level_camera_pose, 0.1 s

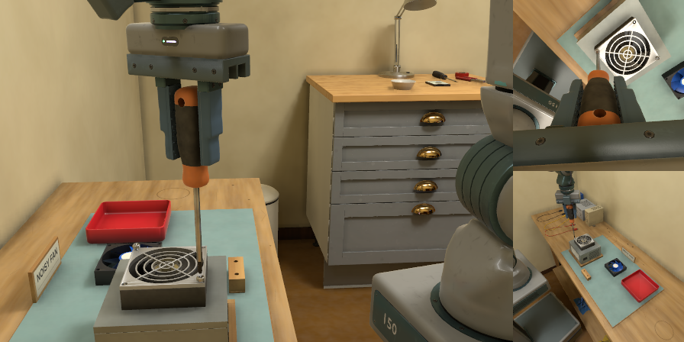R -65 132 485, 1 100 2, -87 -1 50, 32. Camera 408, 0 30 95, 100 0 0
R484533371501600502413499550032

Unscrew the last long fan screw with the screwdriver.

R484535371501600502419499559022
